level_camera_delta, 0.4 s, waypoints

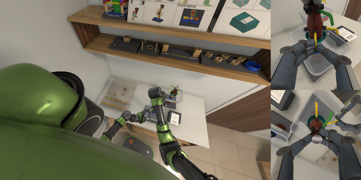R 193 725 338, 0 100 0, -91 0 -43, 14, tips 0 -15 144, 12 16 146, -12 16 146. L 128 801 287, 72 40 57, 57 13 -81, 0, tips 0 9 145, 12 -9 146, -12 -7 147. Base. Camera 1019, 0 83 55, 100 0 0

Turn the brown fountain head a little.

R500501500500500500486t500520491i500482493m500481493 L504501504500500500501t500485493i500512495m500514493 B500500500
